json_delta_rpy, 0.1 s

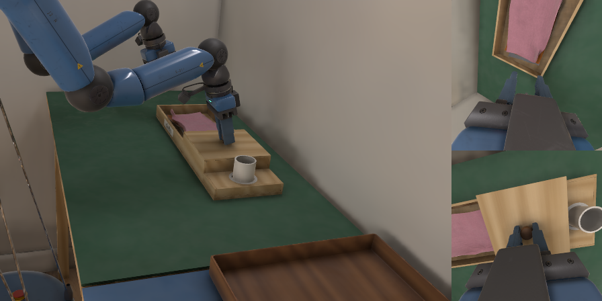R 614 -43 77, 27 0 -96, 1 -100 1, 25. L 543 317 111, 35 0 -94, -92 -18 -34, 40. Base. Camera 156 -1178 563, 35 85 -39, 94 -33 11

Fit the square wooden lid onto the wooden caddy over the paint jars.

{"right": {"position": {"x": 0.5, "y": 0.0, "z": 0.0}, "grip": 0.47}}
